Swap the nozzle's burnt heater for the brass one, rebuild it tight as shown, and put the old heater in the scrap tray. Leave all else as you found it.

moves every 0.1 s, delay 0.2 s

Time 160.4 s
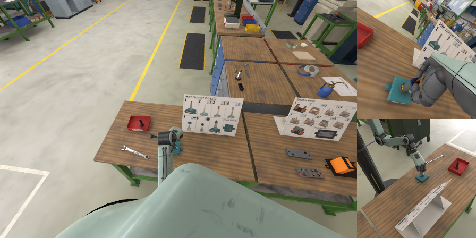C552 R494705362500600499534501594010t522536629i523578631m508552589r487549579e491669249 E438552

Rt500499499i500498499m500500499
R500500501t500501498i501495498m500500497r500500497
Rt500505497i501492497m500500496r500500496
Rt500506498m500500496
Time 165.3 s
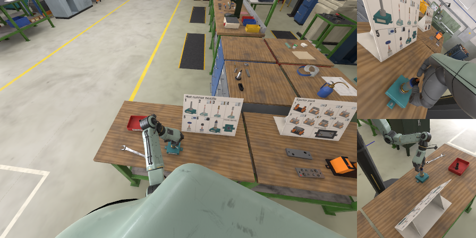C552 R494705361500600500600500503018t521531629i523582630m508553584r487548576e483663273 E438552

R500462498500483500500t501493501i499507500
R501461491500477500500t499490505i498510505m500500501r500500501
R502468479500475500500t496489510i497510510
R503474471500474500500t496490514i498509514
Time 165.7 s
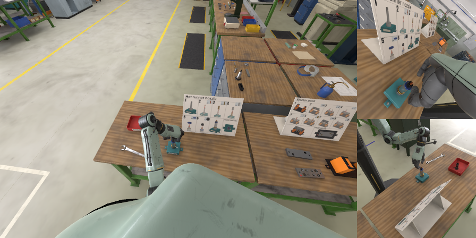C552 R494693360500600500598500519023t522527629i522586630m508552589r487548579e483664271 E438552

R503478466500474500500t499491514i499509514
R504480465500474500500t502490509
R503485471500479500500t503490504i500510504
R502490480500486500500t501492501i500508501
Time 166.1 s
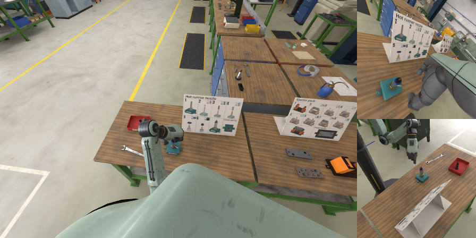C552 R494681351500600500586500551041t518515642i520598644m508552589r487548580e487668257 E438552

R501496491499493500500t500494501
Rt499497500
Rt499499500i500501500
R500500500
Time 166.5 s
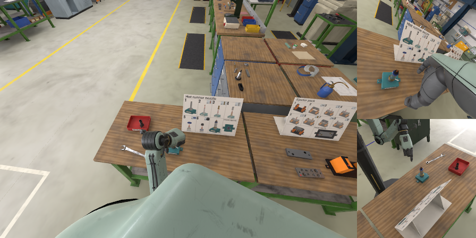C552 R496675340500600501569500573058t521504649i519609650m508552589r487548580e490670247 E438552

hold
R500500499
hold
hold
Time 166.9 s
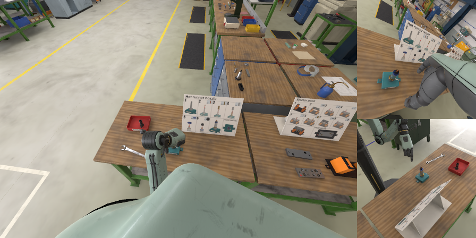C552 R496675340500600500568500573060t520502649i519611650m508552589r487548580e490670247 E438552

hold
hold
hold
hold
